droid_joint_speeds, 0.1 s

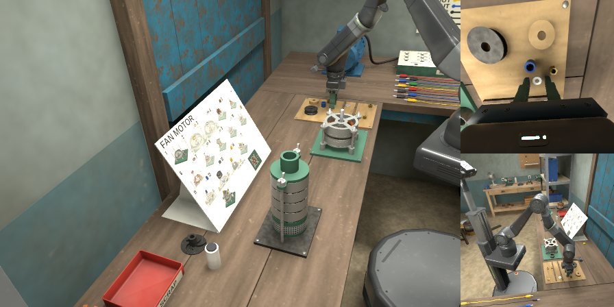R joints -1 54 84 0 42 -22, 586 -59 20, 0 0 -100, 38 -92 0, 31. Torso joints 470. Base. Camera -145 1156 726, 63 -54 -56, -69 -72 -9

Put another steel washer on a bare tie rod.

[0.00, 0.00, 0.00, 0.00, 0.00, 0.00, 0.76, 0.000, 0.000, 0.000, 0.00]
